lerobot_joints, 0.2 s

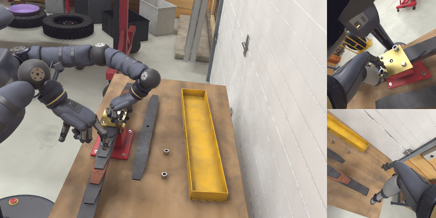R joints 108 62 -67 109 -96 99 -135, 491 -289 320, 0 0 -100, 100 0 0, 96, tips 15 -12 123, 23 106 124, 6 106 125, -10 40 66, -21 39 60. L joints 98 13 -92 58 129 -114 -118, 520 75 149, 0 0 -100, 99 16 0, 17, tips 15 -30 124, 24 -62 126, 7 -62 125, -10 -41 66, -21 -39 60. Torso joints 599. Base. Camera 731 -984 892, -4 85 -53, 99 10 8
{"right_j1.pos": 108.5, "right_j2.pos": 62.1, "right_j3.pos": -67.3, "right_j4.pos": 109.4, "right_j5.pos": -96.1, "right_j6.pos": 98.7, "right_j7.pos": -134.9, "right_grip.pos": 100, "right_thumb_x.pos": 15.1, "right_thumb_y.pos": -12.3, "right_thumb_z.pos": 123.0, "right_index_x.pos": 23.2, "right_index_y.pos": 105.5, "right_index_z.pos": 124.3, "right_middle_x.pos": 6.1, "right_middle_y.pos": 106.3, "right_middle_z.pos": 125.3, "right_ring_x.pos": -10.1, "right_ring_y.pos": 40.3, "right_ring_z.pos": 66.1, "right_little_x.pos": -21.5, "right_little_y.pos": 38.7, "right_little_z.pos": 59.7, "left_j1.pos": 97.7, "left_j2.pos": 13.2, "left_j3.pos": -92.2, "left_j4.pos": 58.1, "left_j5.pos": 128.7, "left_j6.pos": -113.8, "left_j7.pos": -118.1, "left_grip.pos": 18, "left_thumb_x.pos": 15.1, "left_thumb_y.pos": -30.1, "left_thumb_z.pos": 124.5, "left_index_x.pos": 23.8, "left_index_y.pos": -61.9, "left_index_z.pos": 125.6, "left_middle_x.pos": 6.5, "left_middle_y.pos": -62.2, "left_middle_z.pos": 125.2, "left_ring_x.pos": -9.7, "left_ring_y.pos": -40.5, "left_ring_z.pos": 65.8, "left_little_x.pos": -21.0, "left_little_y.pos": -38.9, "left_little_z.pos": 59.6, "t1.pos": 599.0, "forward.pos": 0.0, "left.pos": 0.0, "turn_left.pos": 0.0}

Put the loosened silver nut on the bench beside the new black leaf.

{"right_j1.pos": 108.4, "right_j2.pos": 62.0, "right_j3.pos": -67.3, "right_j4.pos": 109.4, "right_j5.pos": -96.1, "right_j6.pos": 98.7, "right_j7.pos": -134.9, "right_grip.pos": 100, "right_thumb_x.pos": 14.9, "right_thumb_y.pos": -12.0, "right_thumb_z.pos": 123.1, "right_index_x.pos": 23.1, "right_index_y.pos": 105.6, "right_index_z.pos": 124.2, "right_middle_x.pos": 6.2, "right_middle_y.pos": 106.3, "right_middle_z.pos": 125.3, "right_ring_x.pos": -10.1, "right_ring_y.pos": 40.4, "right_ring_z.pos": 66.5, "right_little_x.pos": -20.9, "right_little_y.pos": 38.6, "right_little_z.pos": 60.2, "left_j1.pos": 97.6, "left_j2.pos": 14.2, "left_j3.pos": -91.8, "left_j4.pos": 59.1, "left_j5.pos": 129.3, "left_j6.pos": -112.2, "left_j7.pos": -115.1, "left_grip.pos": 15, "left_thumb_x.pos": 15.1, "left_thumb_y.pos": -29.0, "left_thumb_z.pos": 124.4, "left_index_x.pos": 23.5, "left_index_y.pos": -58.3, "left_index_z.pos": 125.5, "left_middle_x.pos": 6.6, "left_middle_y.pos": -58.3, "left_middle_z.pos": 125.2, "left_ring_x.pos": -9.8, "left_ring_y.pos": -40.2, "left_ring_z.pos": 65.3, "left_little_x.pos": -20.8, "left_little_y.pos": -38.8, "left_little_z.pos": 59.6, "t1.pos": 599.0, "forward.pos": 0.0, "left.pos": 0.0, "turn_left.pos": 0.0}
